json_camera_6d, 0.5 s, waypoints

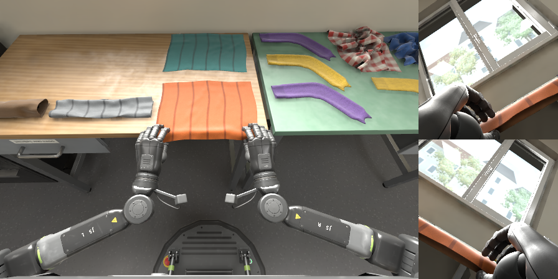R 115 -13 581, -15 -51 85, -1 -86 -51, 23, tips 16 28 124, 21 65 125, 4 67 125, -12 64 122, -28 66 109. L -135 -11 580, 13 -51 85, 0 86 51, 20, tips 15 -30 124, 21 -64 125, 4 -65 125, -13 -64 122, -28 -66 109. Base. Head 0 52. Camera 1271, 0 -51 -86
{"right": {"position": [0.115, -0.013, 0.581], "rotation": [-0.989, 0.081, -0.122, -0.007, -0.858, -0.514], "gripper": 0.023, "thumb": [0.016, 0.028, 0.124], "index": [0.021, 0.065, 0.125], "middle": [0.004, 0.067, 0.125], "ring": [-0.012, 0.064, 0.122], "little": [-0.028, 0.066, 0.109]}, "left": {"position": [-0.135, -0.011, 0.580], "rotation": [0.991, 0.064, -0.114, 0.004, 0.858, 0.513], "gripper": 0.020, "thumb": [0.015, -0.030, 0.124], "index": [0.021, -0.064, 0.125], "middle": [0.004, -0.065, 0.125], "ring": [-0.013, -0.064, 0.122], "little": [-0.028, -0.066, 0.109]}, "base": [0.000, 0.000, 0.000], "head": [0.000, 0.907]}

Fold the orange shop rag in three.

{"right": {"position": [0.116, -0.013, 0.574], "rotation": [-0.989, 0.080, -0.122, -0.007, -0.858, -0.513], "gripper": 0.007, "thumb": [0.015, 0.036, 0.124], "index": [0.021, 0.058, 0.125], "middle": [0.004, 0.057, 0.125], "ring": [-0.012, 0.056, 0.122], "little": [-0.028, 0.058, 0.109]}, "left": {"position": [-0.134, -0.012, 0.573], "rotation": [0.991, 0.063, -0.115, 0.004, 0.860, 0.511], "gripper": 0.000, "thumb": [0.017, -0.052, 0.117], "index": [0.020, -0.052, 0.122], "middle": [0.004, -0.058, 0.123], "ring": [-0.013, -0.058, 0.122], "little": [-0.028, -0.060, 0.109]}, "base": [0.000, 0.000, 0.000], "head": [-0.002, 0.906]}
